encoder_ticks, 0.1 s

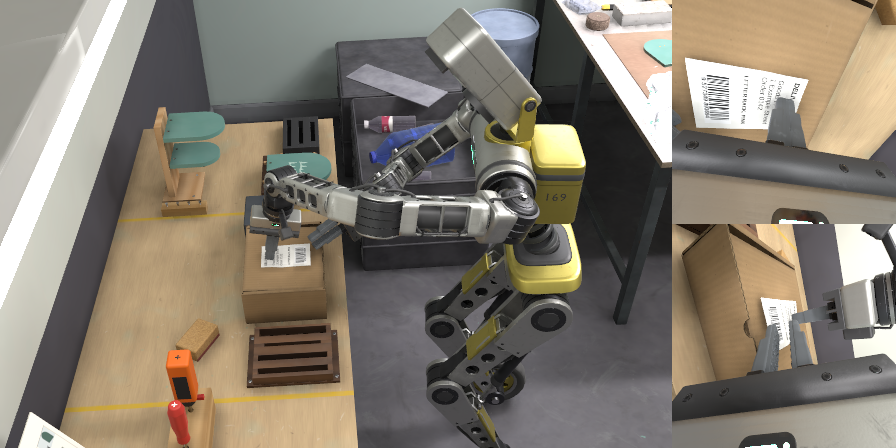R joints 44 9 -66 112 -2 -67 148, 468 120 125, 78 53 -34, 37 5 93, 14. L joints 109 24 -118 76 102 -68 -35, 573 148 107, 21 3 -98, 97 12 21, 0. Torso joints 355. Base. Camera 277 1446 1277, 8 -77 -64, -100 -7 -4
2547,2148,1302,3327,2025,1291,3727,14,3294,2321,702,2911,3213,1269,1648,0,355,0,0,2048

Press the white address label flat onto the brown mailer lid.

2562,2219,1333,3399,2086,1276,3714,14,3290,2320,701,2910,3214,1270,1647,0,354,0,0,2048
